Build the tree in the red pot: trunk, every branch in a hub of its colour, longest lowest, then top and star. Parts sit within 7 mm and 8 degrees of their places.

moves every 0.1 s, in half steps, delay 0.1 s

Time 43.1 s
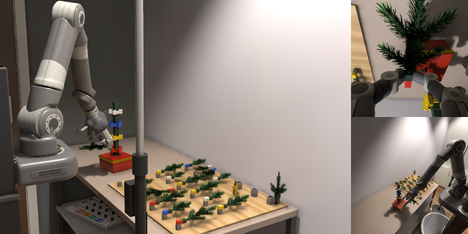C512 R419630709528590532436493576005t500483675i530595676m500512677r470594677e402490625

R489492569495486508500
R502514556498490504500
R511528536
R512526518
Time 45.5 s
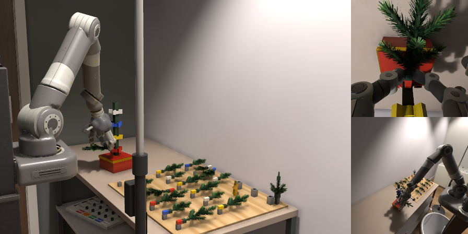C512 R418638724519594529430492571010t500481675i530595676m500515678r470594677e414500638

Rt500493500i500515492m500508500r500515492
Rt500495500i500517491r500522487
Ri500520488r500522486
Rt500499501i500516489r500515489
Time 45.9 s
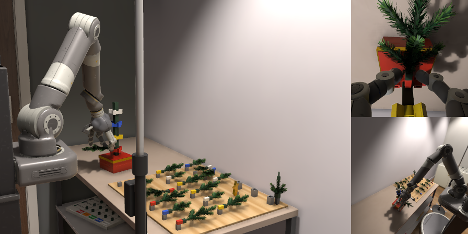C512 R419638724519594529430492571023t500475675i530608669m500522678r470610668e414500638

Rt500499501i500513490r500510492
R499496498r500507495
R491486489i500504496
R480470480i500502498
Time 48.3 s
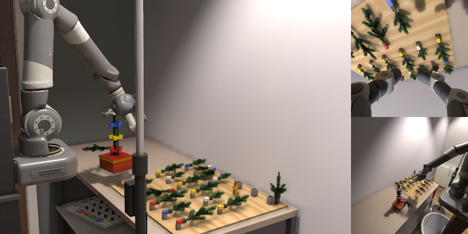C512 R464607661548587507493496600025t500474676i530624657m500523678r470623659e387481595

R559572455500506496500
R556576457500504496500
R552576459498502494500
R549576461498502494500
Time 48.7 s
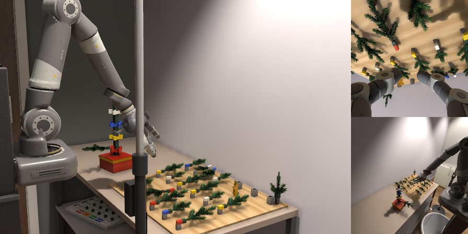C512 R478623651551586504497497600025t500474676i530624657m500523678r470623659e403484602

R544578465500502496500e590534525
R540578467500502496500
R537578472
R528576480501500497500
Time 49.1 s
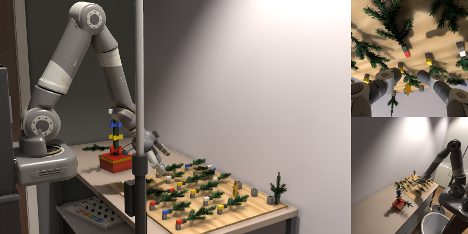C512 R488640643554584502499498600025t500474676i530624657m500523678r470623659e423491608

R516562487
R505544497501500497500
R500522500
hold
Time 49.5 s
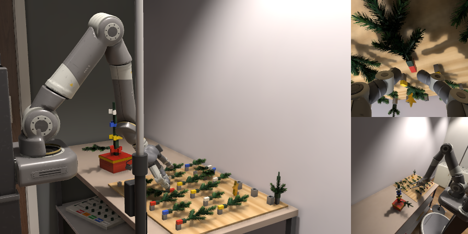C512 R491652641555584501500498600025t500474676i530624657m500523678r470623659e438500611

hold
R498514501
R499528503t500505500m500497501r500502498
R502532503m500496501
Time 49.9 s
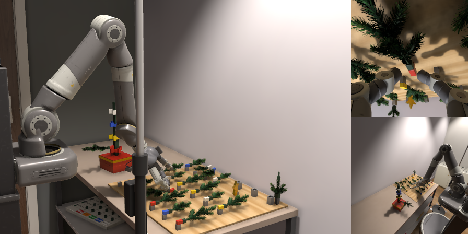C512 R491655641555583502500498600025t500474676i530624657m500523678r470623659e440502612

R503526501t500506500m500496500
R501514502t500506500m500494500
Rt500505500m500494500
Rt500505500m500495500
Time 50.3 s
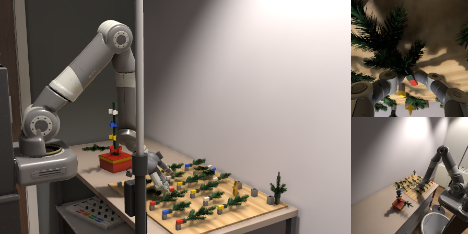C512 R491659641555583502500498600014t500481676i530624657m500518678r470622659e445507613

R499500498t500504499m500494498
Rt500511495i500495504m500483492r500499500
Rt500517491i500493506m500472485r500496504
Rt500519490i500492506m500470484r500493506
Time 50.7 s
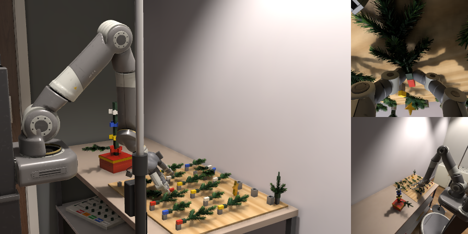C512 R491659641555583502500498600008t500484676i530622659m500515678r470620661e445507613

R497496499t500520491i500492506m500470485r500493505
R497484499i500492506r500493505
R494468499i500492505r500493505
R494448499500502500500i500492505r500493505
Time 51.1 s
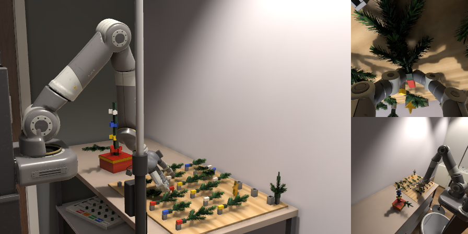C512 R491657641555583502499498600006t500484675i530612666m500514677r470611668e444505613

R494438499t500519491i500492505
R497444499i500492505r500498501
R500458500i500492505r500501499
R503478501i500492504
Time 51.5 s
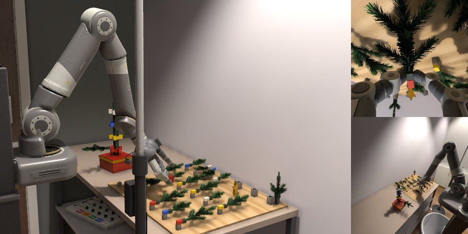C512 R490645641555583502500498600006t500485675i530603672m500514678r470606672e432496609

Rr500498501
R500500500
Ri500497501r500496502
R501498502m500470484r500496502
R506496517500504504500
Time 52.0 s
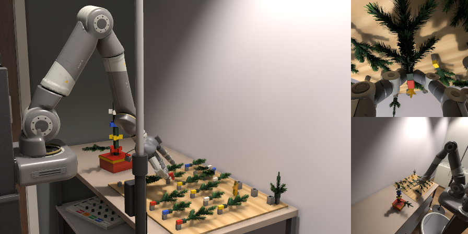C512 R490643641555583501500498600006t500485675i530596676m500514678r470604672e429494608

R509492537501506509500r500496502
R511488555499508510500
R512486566500510512500e510508515
R513484575501512513500t500518492r500497501
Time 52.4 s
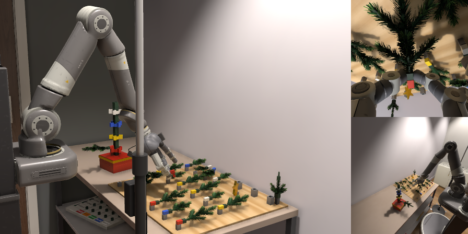C512 R492641648551586499505498600006t500485675i530594676m500514677r470600674e429495611

R516482585504514517500
R515478597505516518500
R511478602505518518500r500497501
R507478603505518516500
